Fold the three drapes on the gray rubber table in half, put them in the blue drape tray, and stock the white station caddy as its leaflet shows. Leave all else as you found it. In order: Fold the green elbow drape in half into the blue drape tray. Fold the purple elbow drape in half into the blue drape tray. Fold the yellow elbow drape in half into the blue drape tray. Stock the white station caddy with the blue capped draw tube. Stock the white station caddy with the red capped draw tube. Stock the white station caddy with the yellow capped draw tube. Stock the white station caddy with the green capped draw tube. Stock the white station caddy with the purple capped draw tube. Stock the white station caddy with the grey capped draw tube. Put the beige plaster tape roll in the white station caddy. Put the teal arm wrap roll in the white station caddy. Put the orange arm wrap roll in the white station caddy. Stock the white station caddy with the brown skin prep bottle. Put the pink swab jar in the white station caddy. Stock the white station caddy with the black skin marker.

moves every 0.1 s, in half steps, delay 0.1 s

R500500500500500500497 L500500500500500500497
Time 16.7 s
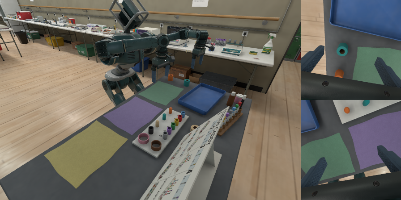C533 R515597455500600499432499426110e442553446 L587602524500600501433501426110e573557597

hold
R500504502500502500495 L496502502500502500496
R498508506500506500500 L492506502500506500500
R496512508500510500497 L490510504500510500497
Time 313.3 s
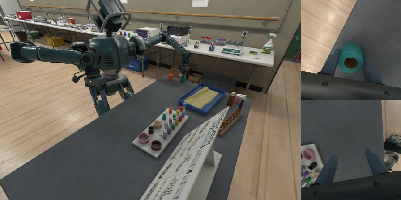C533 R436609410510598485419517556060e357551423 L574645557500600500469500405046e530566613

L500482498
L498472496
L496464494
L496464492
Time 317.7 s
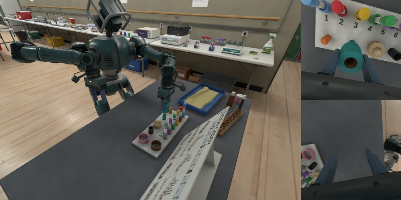C533 R436609410510598485419517556060e357551423 L521626423500600500443500418046e531583497

hold
hold
L500504500
L500506500
L498510500
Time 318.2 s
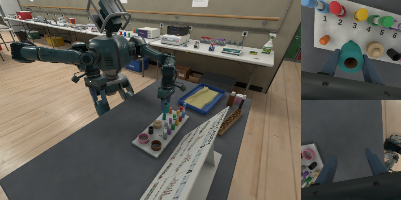C533 R436609410510598485419517556060e357551423 L521627422500600500443500418046e530583497

L498514500
L498516500
L498516500
L500514500
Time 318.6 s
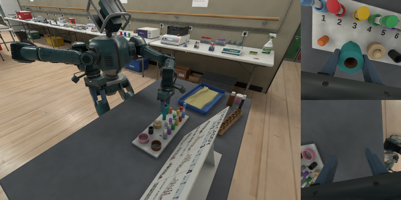C533 R436609410510598485419517556060e356551423 L521630422500600500443500418046e530584497

L500512500
L500512500
L500512500
L500512500
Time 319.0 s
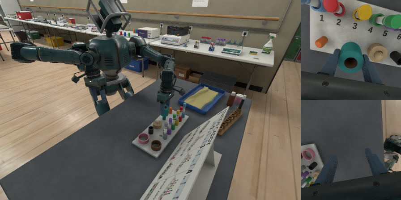C533 R436609410510598485419517556060e356551423 L521632422500600500443500418046e530586497

L500514500
L500514500
L500516500
L500518500
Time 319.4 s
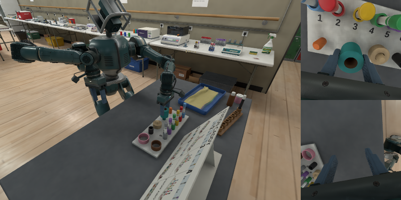C533 R436609410510598485419517556060e356551423 L521636422500600500443500418046e530588497

L500518500e500500498
L500516500
L502514500
L500512500
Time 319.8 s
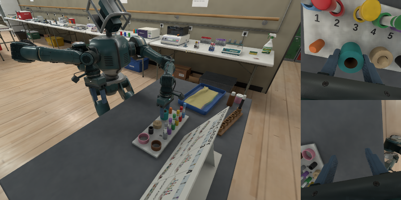C533 R436609410510598485419517556060e357551423 L521639422500600500443500418046e530588497

L500506500
hold
L500502500
hold
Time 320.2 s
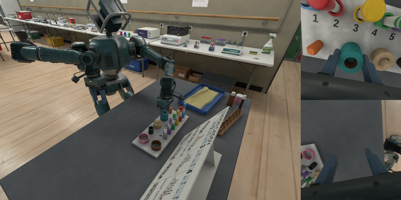C533 R436609410510598485419517556060e357551423 L521641422500600499443500418046e529589498

hold
L500500500500500500512
hold
hold
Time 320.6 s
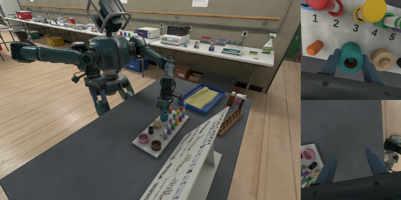C533 R436609410510598485419517556060e356551423 L521641422500600500443500418048e529589498

hold
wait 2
L500498500
hold
L500496500
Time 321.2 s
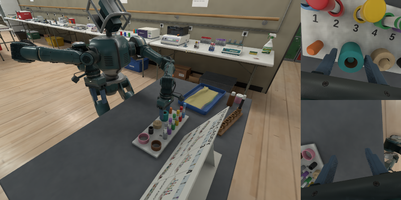C533 R436609410510598485419517556060e356551423 L521641422500600500443500418058e529589498

L500492500
L500486500500500500503
L498476502
L498468502
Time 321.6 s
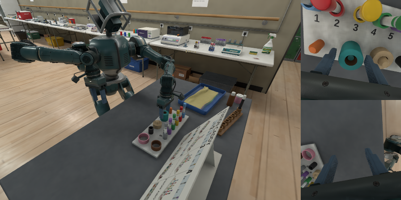C533 R436609410510598485419517556060e356551423 L521639422500600500443500418061e530589497

L498466500
L498468500
L500474500
L500482500
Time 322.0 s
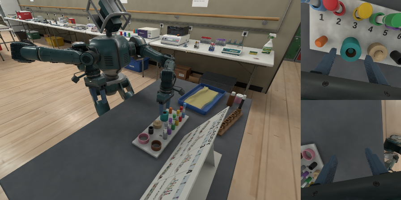C533 R436609410510598485419517556060e357551423 L520631423500600499443500418061e530585497

L500492500
hold
hold
L502498510500500500503
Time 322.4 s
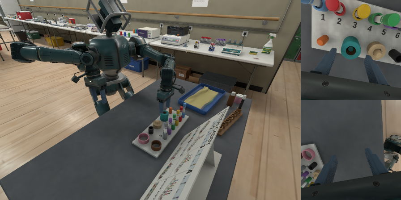C533 R436609410510598485419517556060e357551423 L520630423500600500443500418061e530584497

L501494520500500500505
L505490534
L507486548502498500500
L508486558
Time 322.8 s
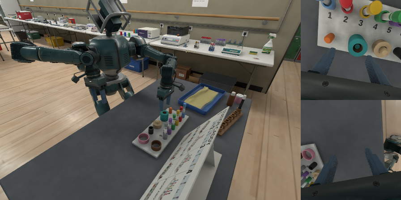C533 R436609410510598485419517556060e356551423 L521628428501600500443500418066e534585501

L508486564500496502504
L510488566e542498555
L510492568502498500500e538502559
L510496568502496500500e532504555
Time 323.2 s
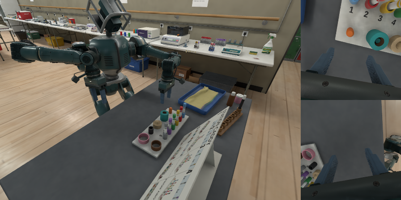C533 R436609410510598485419517556060e356551423 L523625443500600499445500417070e543586512

L512500570
L516500576500496500500
L518500581500496500503
L519500587502496502500
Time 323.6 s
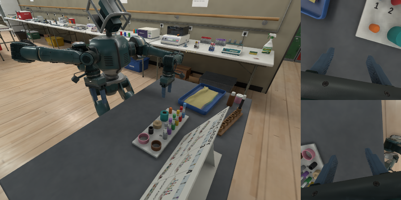C533 R436609410510598485419517556060e356551423 L527625459501600499447500415070e551587527

L519502591502494502500
L521502595502494500500
L523502597502494500500
L523500599500494500500
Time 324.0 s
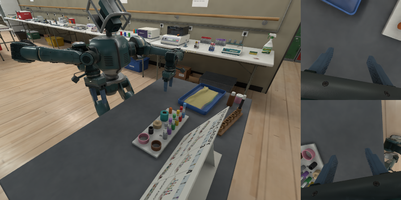C533 R436609410510598486419517556060e356551423 L531625480500600500451500413073e556588546

L523500599500494500500
L523502599502494500500
L523502599502494500500
L521502597500494500500
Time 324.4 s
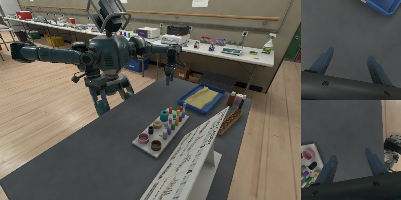C533 R436609410510598486419517556060e356551423 L537626502500600500455500411073e555585571

L521502593500496500503
L519502591502496500500
L517502587502494500500
L516502580500494500500
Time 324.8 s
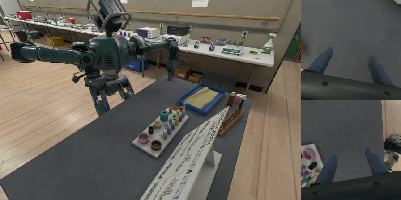C533 R436609410510598486419517556060e356551423 L541626522500600500458500409076e546577595

L514502576e438470572
L512504572500496500500
L510508570
L508512574502496500500
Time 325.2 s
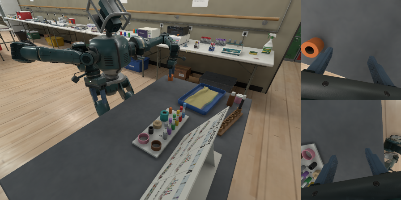C533 R436609410510598485419516556060e356551423 L544627539500600499461499408076e532569612

L508514574
L508516572500496500500
L508516566
L506514558502498500500
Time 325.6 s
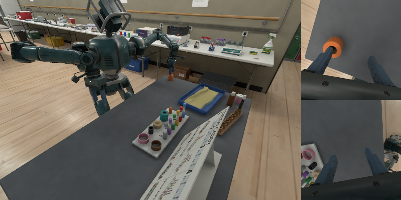C533 R436609410510598485419517556060e356551423 L546630555500600499464499407076e517563622

L505514550502498500500
L503512536
L501506522500498500500
L502502510
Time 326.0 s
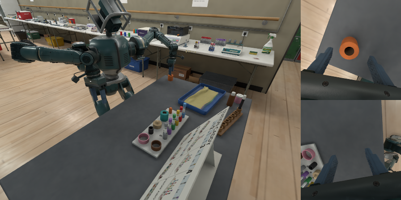C533 R436609410510598485419517556060e356551423 L547633564500600500465500406076e507560626

hold
hold
L500508500500500500497
L500516500e504508500
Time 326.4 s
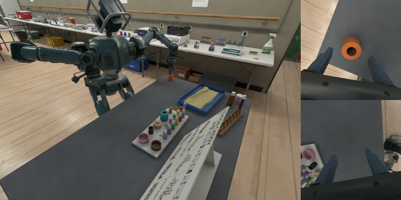C533 R436609410510598485419517556060e356551423 L547633565500600500465500406076e506560626

L500526500
L500534498500500500497
L500536498
L500534498500500498497
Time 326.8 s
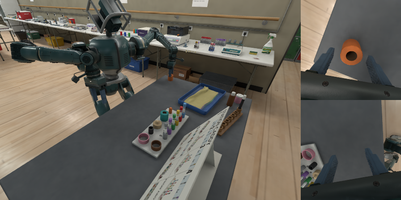C533 R436609410510598485419517556060e356551423 L547640565500600500465500406070e508561626

L498528500
L498520500
hold
L500502500
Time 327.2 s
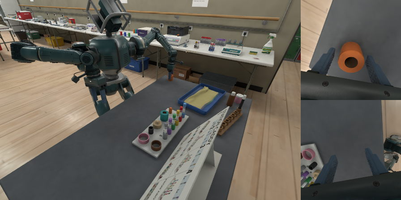C533 R436609410510598485419517556060e356551423 L547645565500600500465500406067e510561625

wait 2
L500500500500500500497
hold
L500500500500500500497
hold
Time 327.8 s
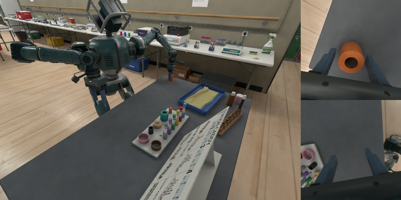C533 R436609410510598485419517556060e356551423 L547645565500600500465500406064e510561625

L500500500500500500497
hold
L500500500500500500497
hold
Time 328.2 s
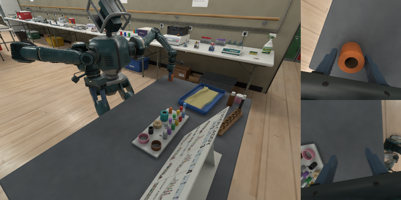C533 R436609410510598485419517556060e356551423 L547645565500600500465500406058e510561625

L500500500500500500497
hold
L500500500500500500497
hold
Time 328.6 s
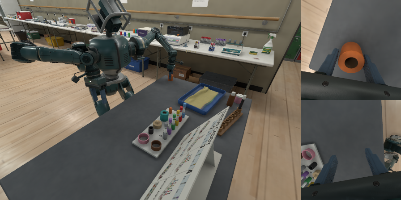C533 R436609410510598485419517556060e356551423 L547645565500600500465500406052e510561625

L500500500500500500497
hold
L500500500500500500497
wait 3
L500494498
L500484496
L500476494
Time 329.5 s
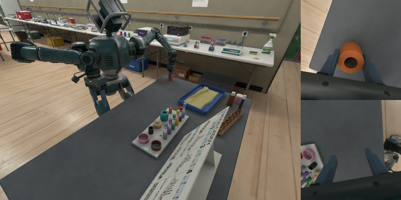C533 R436609410510598485419517556060e356551423 L547645565500600500465500406047e510561625

L500470492
L498468490e498504500
L498470488e500510502
L499476482500500502500e510510498
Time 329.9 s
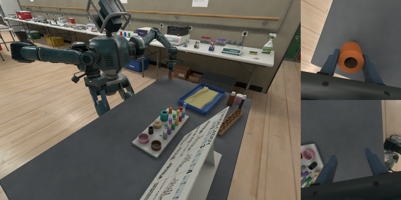C533 R436609410510598485419517556060e356551423 L546639563501600500465500406047e510561625

L499480472e522506491
L497482460500502500500
L496484448500504500500
L494484434
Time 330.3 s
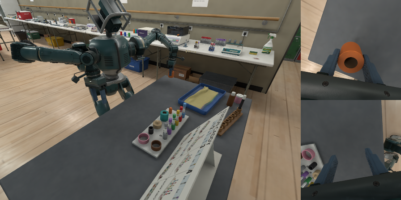C533 R436610410510598485419516556060e356551423 L546634558500600500465500406047e514563624

L492484426500504500500
L490486420500504500500
L490488416500504500500
L493488412500506500500
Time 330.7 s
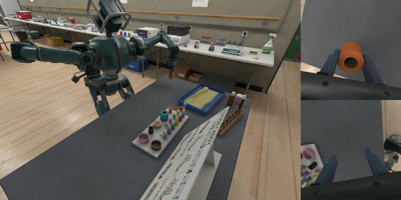C533 R436609410510598485419517556060e357551423 L545630543500600500462500407047e529567615

L493488410500506500500
L491490412500504502500
L491492414498504500500
L490494416498506500500
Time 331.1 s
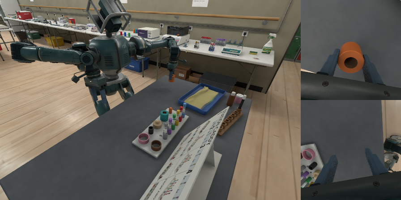C533 R436609410510598485419517556060e357551423 L542628521500600501459500409047e545577597

L489494414500506500500e541526407
L487494408500506500500
L487494402500506500500
L485496398500508500500
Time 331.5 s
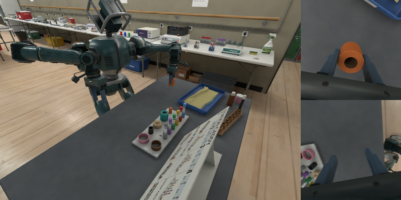C533 R436609410510598485419516556060e357551423 L540626502500600500455500411047e554583575

L485496398498508500500
L485496400498506500500
L487498402500506500500
L487498406500508500500
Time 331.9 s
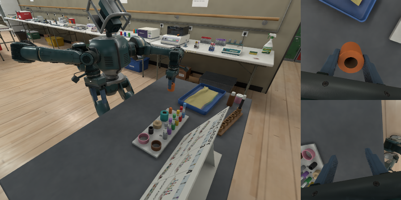C533 R436609410510598485419517556060e357551423 L536625479500600500450500413047e556587550

L488498416498508498500
L490498428
L494498436498504500500
L496500444
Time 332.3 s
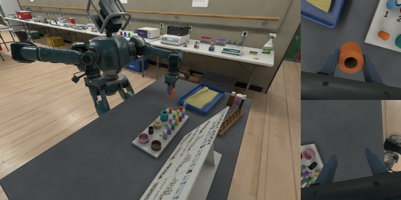C533 R436609410510598485419517556060e357551423 L533625460500600500446500416047e552587531

L495502452500504500500
L495504454
L497504456498502500500e483490463
L497504460498502500500
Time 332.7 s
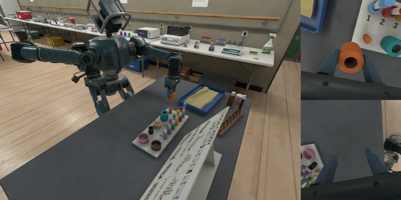C533 R436609410510598485419517556060e357551423 L532625449500600501444500417047e548586521

L497504464
L497504468500502500500
L499504474
L501504482
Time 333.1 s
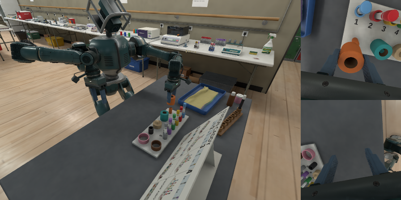C533 R436609410510598485419517556060e357551423 L531626440500600500443500418047e544585514

L500502488
hold
L498500498
hold
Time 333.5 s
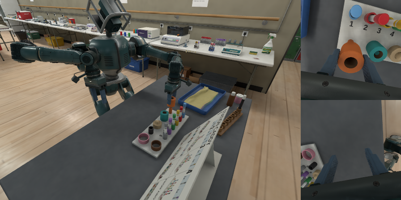C533 R436609410510598485419517556060e357551423 L531626438500600500443500418047e543585511

L500500500
hold
L500504500
L500506500
L500510500
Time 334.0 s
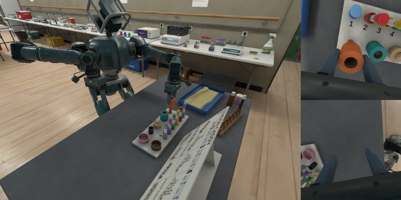C533 R436609410510598485419517556060e356551423 L531627437500600500443500418047e543585511

L500514500
L500516500
L502516500
L502516500
